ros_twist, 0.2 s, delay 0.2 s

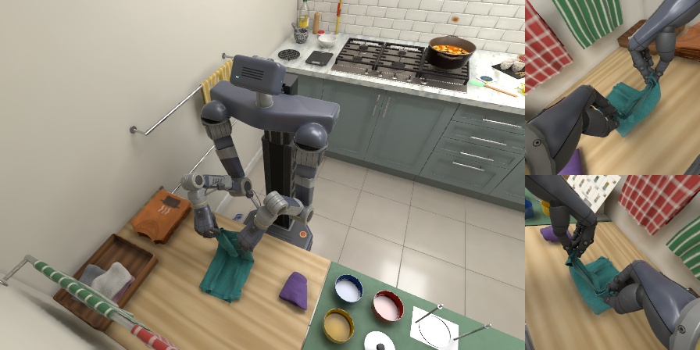R 433 -46 942, -10 20 -98, 86 51 2, 0, tips 16 35 125, 24 49 125, 2 47 126, -13 47 121, -28 48 109. L 420 81 943, -6 -21 -98, -94 33 -2, 0, tips 13 -38 125, 20 -52 126, 5 -51 126, -12 -47 121, -27 -49 109. Base. Camera 813 411 1899, -58 -33 -75, -44 90 -6

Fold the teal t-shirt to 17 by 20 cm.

right_twist: {linear: {x: 0.081, y: 0.008, z: -0.001}, angular: {x: 0.02, y: 0.19, z: 0.00}}
right_gripper: {position: 0.000}
right_thumb: {thumb_x: 0.000, thumb_y: 0.000, thumb_z: 0.000}
right_index: {index_x: 0.000, index_y: 0.000, index_z: 0.000}
right_middle: {middle_x: 0.000, middle_y: 0.000, middle_z: 0.000}
right_ring: {ring_x: 0.000, ring_y: 0.000, ring_z: 0.000}
right_little: {little_x: 0.000, little_y: 0.000, little_z: 0.000}
left_twist: {linear: {x: 0.081, y: 0.011, z: -0.001}, angular: {x: 0.01, y: 0.19, z: 0.00}}
left_gripper: {position: 0.000}
left_thumb: {thumb_x: 0.000, thumb_y: 0.000, thumb_z: 0.000}
left_index: {index_x: 0.000, index_y: 0.000, index_z: 0.000}
left_middle: {middle_x: 0.000, middle_y: 0.000, middle_z: 0.000}
left_ring: {ring_x: 0.000, ring_y: 0.000, ring_z: 0.000}
left_little: {little_x: 0.000, little_y: 0.000, little_z: 0.000}
cmd_vel: {linear: {x: 0.000, y: 0.000}, angular: {z: 0.00}}
